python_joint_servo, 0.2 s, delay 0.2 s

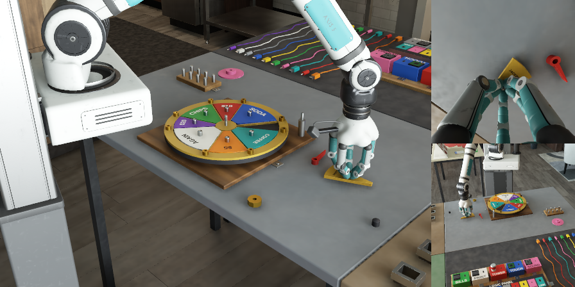R joints 19 53 91 0 36 -43, 605 -191 24, 0 0 -100, 92 39 0, 7, tips 0 -11 146, 11 -3 146, 7 10 146, -7 9 147, -11 -3 146. Torso joints 733. Base. Camera -122 -1047 725, 36 79 -50, 91 -42 -2
arm.servo_j([0.339, 0.926, 1.587, 0.003, 0.625, -0.744])
arm.gripper.move(0.007)
arm.move_thumb(0.000, -0.011, 0.146)
arm.move_index(0.011, -0.003, 0.146)
arm.move_middle(0.007, 0.010, 0.146)
arm.move_ring(-0.007, 0.009, 0.147)
arm.move_little(-0.011, -0.003, 0.146)
torso.move(0.733)
base.move(0.000, 0.000, 0.000)

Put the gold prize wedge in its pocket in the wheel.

arm.servo_j([0.310, 0.826, 1.670, -0.002, 0.634, -0.528])
arm.gripper.move(0.000)
arm.move_thumb(0.000, -0.001, 0.139)
arm.move_index(-0.007, 0.002, 0.134)
arm.move_middle(-0.003, -0.004, 0.135)
arm.move_ring(0.005, -0.006, 0.135)
arm.move_little(0.007, 0.002, 0.135)
